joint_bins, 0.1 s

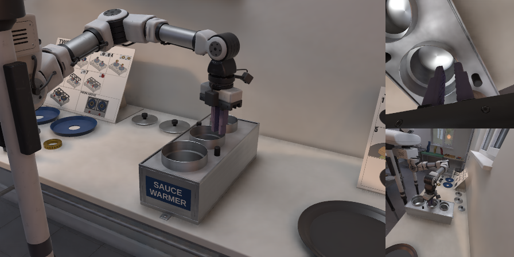R joints -4 105 90 103 75 87 -81, 564 -374 1028, 0 0 -100, -31 -95 0, 16. Torso joints 687. Base. Camera -304 -757 1445, 81 43 -41, 48 -88 2

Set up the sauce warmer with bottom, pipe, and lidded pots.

119 126 126 129 129 130 151 71 128 128 128 128
